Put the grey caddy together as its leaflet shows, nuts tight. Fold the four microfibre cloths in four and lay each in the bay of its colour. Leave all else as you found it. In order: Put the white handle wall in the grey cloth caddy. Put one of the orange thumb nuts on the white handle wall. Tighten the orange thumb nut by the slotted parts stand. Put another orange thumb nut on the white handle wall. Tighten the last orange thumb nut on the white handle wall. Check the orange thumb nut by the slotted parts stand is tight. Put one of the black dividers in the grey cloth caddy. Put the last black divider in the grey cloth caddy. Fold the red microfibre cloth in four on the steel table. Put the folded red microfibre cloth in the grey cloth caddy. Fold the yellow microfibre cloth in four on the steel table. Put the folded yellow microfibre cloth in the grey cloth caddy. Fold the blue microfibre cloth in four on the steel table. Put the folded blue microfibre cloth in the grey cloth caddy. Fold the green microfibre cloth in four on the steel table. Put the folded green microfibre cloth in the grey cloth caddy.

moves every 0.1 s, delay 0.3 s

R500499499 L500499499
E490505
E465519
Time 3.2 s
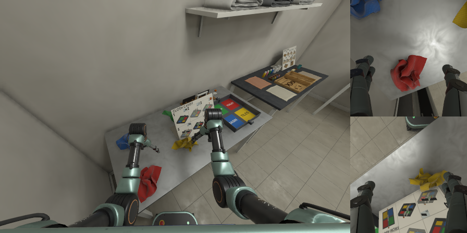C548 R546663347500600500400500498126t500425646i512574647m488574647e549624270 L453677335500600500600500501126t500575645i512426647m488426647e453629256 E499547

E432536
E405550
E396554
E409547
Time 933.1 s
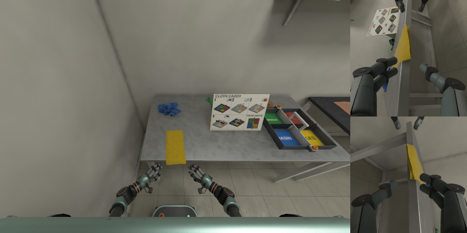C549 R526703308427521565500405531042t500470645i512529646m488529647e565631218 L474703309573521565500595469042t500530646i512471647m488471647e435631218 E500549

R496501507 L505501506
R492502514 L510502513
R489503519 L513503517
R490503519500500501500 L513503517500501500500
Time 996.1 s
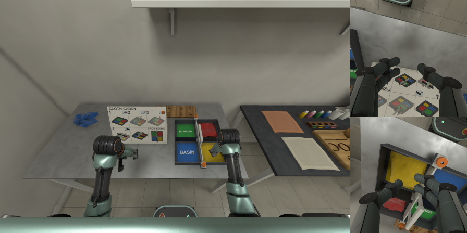C549 R564668325508599515407513465021t500480646i512518647m488518646e559633240 L437656312500598521401503483032t500526646i512476646m488476647e435633228 E500549

R501493499500518505500
R500493499500518505500
R500494499500517505500
R501494500500517505500
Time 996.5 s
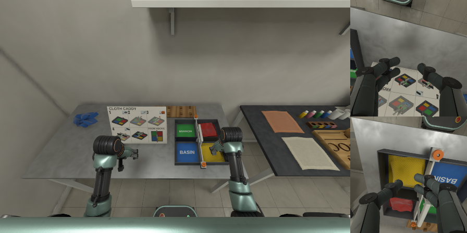C549 R564666325505599513401507487021t500480646i512518647m488518646e562633242 L437656312500598521401503483032t500526646i512476646m488476647e434633227 E500549

R501493499500518505500
R501493499500518505500
R501493499500518505500
R500494499500518505500
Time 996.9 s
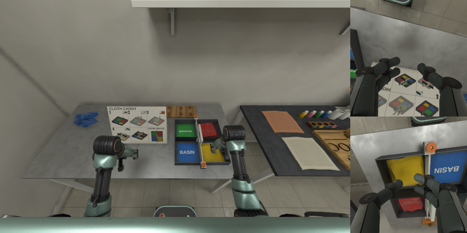C549 R564664325501599512400500509021t500480646i512518647m488518646e565632243 L437656312500598521401503483032t500526646i512476646m488476647e435633227 E500549

R500494499500518505500
R500494499500517505500
R500493499500517505500
R501493499500518505500
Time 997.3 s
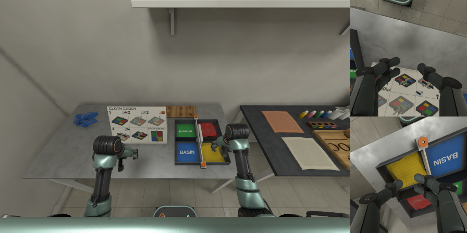C549 R564662325497599512407493537021t500480646i512518647m488518646e569632244 L437656312500598521401503483032t500526646i512476646m488476647e434633227 E500549

R501493499500518505500
R500493499501517505500
R500493499501517505500
R501494499500518505500
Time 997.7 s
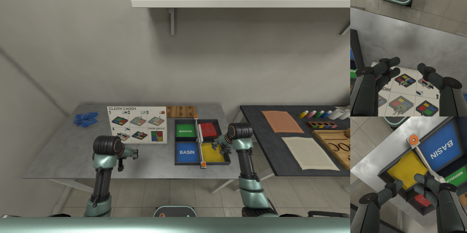C549 R564659325494599513420487559021t500480646i512518647m488518646e573631244 L437656312500598521401503483032t500526646i512476646m488476647e434633227 E500549

R501494499500518505500
R500494499500518505500
R500494499500517505500
R500493499500517505500
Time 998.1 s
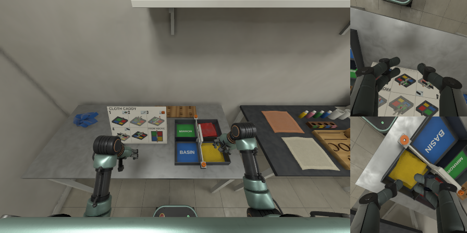C549 R564657325491598516439482577021t500480646i512518647m488518646e576631243 L437656312500598521401503483032t500526646i512476646m488476647e434633227 E500549

R501493499500518505500
R500493499500518505500
R500494499500517505500
R500494498500517505500
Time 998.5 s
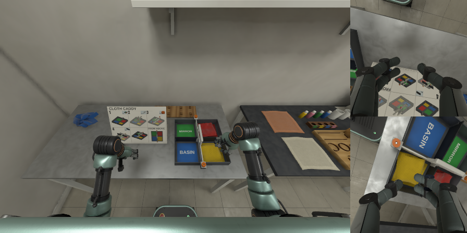C549 R564654325488598519461478589021t500480646i512518647m488518646e580630242 L437656312500598521401503483032t500526646i512476646m488476647e434633227 E500549

R500494498500517505500
R500494499501515504500
R500495499501511503500
R500497499500506502500
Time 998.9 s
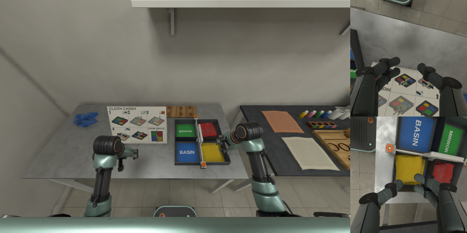C549 R564652325486597521483477596021t500480646i512518647m488518646e582629241 L437656312500598521401503483032t500526646i512476646m488476647e434633227 E500549

hold
hold
hold
B500501500
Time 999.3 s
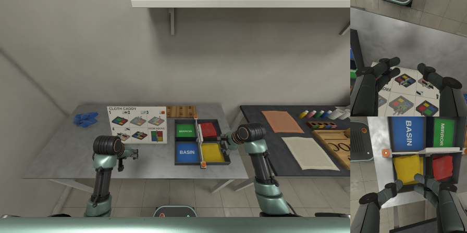C549 R564651325486596524500476597021t500480646i512518647m488518646e584629241 L437656312500598521401503483032t500526646i512476646m488476647e434633228 E500549

B500506500
B500513500
B500520500
B500527500
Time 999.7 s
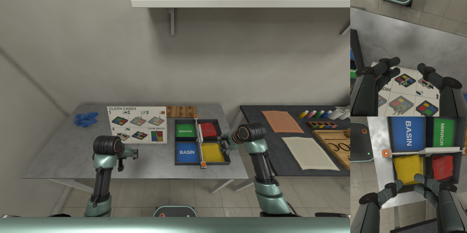C549 R564651325485596524500476597021t500480646i512518647m488518646e583629241 L437656312499598521401503483032t500526646i512476646m488476647e434633227 E500549

B501534500
B501540499
B500546499
B500552499
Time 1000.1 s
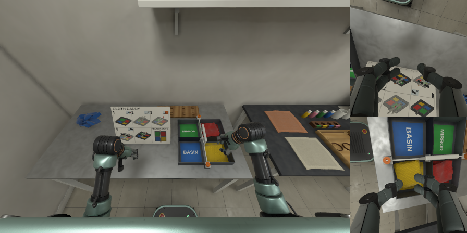C549 R564651325485596524500476597021t500480646i512518647m488518646e583629241 L437656312499598521401503483032t500526646i512476646m488476647e433633228 E500549

B500556500
B500560500
B500566500
B501569499
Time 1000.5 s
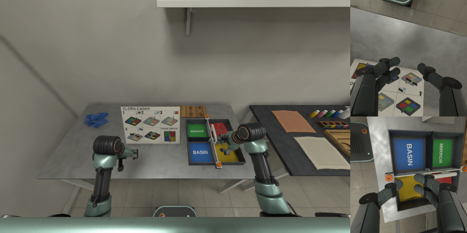C549 R564651325485596524500476597021t500480646i512518647m488518646e584629241 L437656312499598521401503483032t500526646i512476646m488476647e434633228 E500549

B501571499
B500574499
B500576499
B500579499
